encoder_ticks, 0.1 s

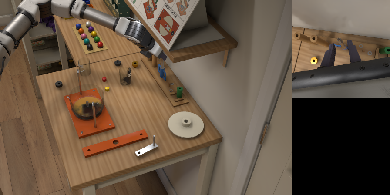R joints -49 104 103 94 116 62 103, 916 87 129, 60 23 -77, 35 -94 0, 30. Torso joints 665. Base. Camera 347 -1037 1028, 30 68 -67, 92 -40 2
1488,3234,3218,3114,3367,2753,3225,30,665,0,0,2048

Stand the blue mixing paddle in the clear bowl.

1501,3216,3232,3084,3378,2737,3234,30,665,0,0,2048
